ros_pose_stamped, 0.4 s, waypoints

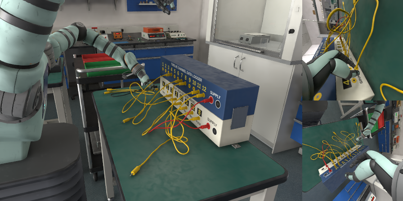R 504 -97 452, 45 -38 -80, 0 90 -43, 9, tips 13 24 104, 13 54 105, 5 37 63. L 598 298 55, 64 -4 -77, 0 100 -5, 2, tips 13 -29 105, 13 -50 105, 6 -38 53. Base. Camera 218 -733 458, 31 87 -39, 94 -34 -1
right_pose: {position: {x: 0.5039, y: -0.0972, z: 0.4518}, orientation: {x: -0.052, y: 0.948, z: -0.215, w: 0.228}}
right_gripper: {position: 0.0086}
right_thumb: {thumb_x: 0.0128, thumb_y: 0.0242, thumb_z: 0.1042}
right_index: {index_x: 0.0132, index_y: 0.0542, index_z: 0.1053}
right_middle: {middle_x: 0.0050, middle_y: 0.0366, middle_z: 0.0627}
left_pose: {position: {x: 0.5980, y: 0.2976, z: 0.0554}, orientation: {x: -0.006, y: 0.940, z: -0.022, w: 0.340}}
left_gripper: {position: 0.0018}
left_thumb: {thumb_x: 0.0127, thumb_y: -0.0295, thumb_z: 0.1045}
left_index: {index_x: 0.0131, index_y: -0.0502, index_z: 0.1055}
left_middle: {middle_x: 0.0058, middle_y: -0.0375, middle_z: 0.0529}
base: {forward: 0.0000, left: 0.0000, turn_left: 0.000}

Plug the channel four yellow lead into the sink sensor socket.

right_pose: {position: {x: 0.5036, y: -0.0975, z: 0.4520}, orientation: {x: -0.052, y: 0.948, z: -0.215, w: 0.228}}
right_gripper: {position: 0.0088}
right_thumb: {thumb_x: 0.0129, thumb_y: 0.0243, thumb_z: 0.1042}
right_index: {index_x: 0.0124, index_y: 0.0552, index_z: 0.1054}
right_middle: {middle_x: 0.0049, middle_y: 0.0366, middle_z: 0.0628}
left_pose: {position: {x: 0.5997, y: 0.2972, z: 0.0544}, orientation: {x: -0.006, y: 0.939, z: -0.026, w: 0.342}}
left_gripper: {position: 0.0000}
left_thumb: {thumb_x: 0.0136, thumb_y: -0.0376, thumb_z: 0.1021}
left_index: {index_x: 0.0141, index_y: -0.0421, index_z: 0.1028}
left_middle: {middle_x: 0.0058, middle_y: -0.0375, middle_z: 0.0527}
